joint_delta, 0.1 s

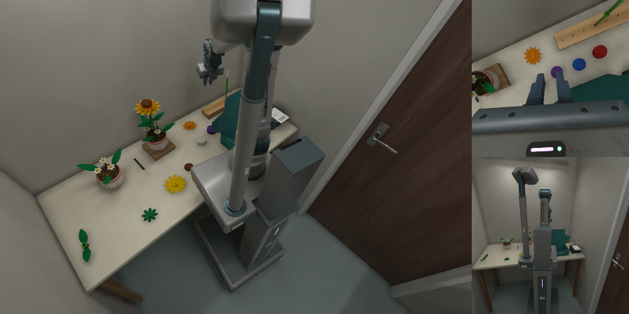R joints 17 0 13 128 -1 31 3, 474 -34 333, 35 -3 -94, -12 -99 -1, 18. Torso joints 601. Base. Camera -379 415 1019, 48 -38 -79, -54 -84 8

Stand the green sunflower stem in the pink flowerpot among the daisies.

R543560466455529484401500
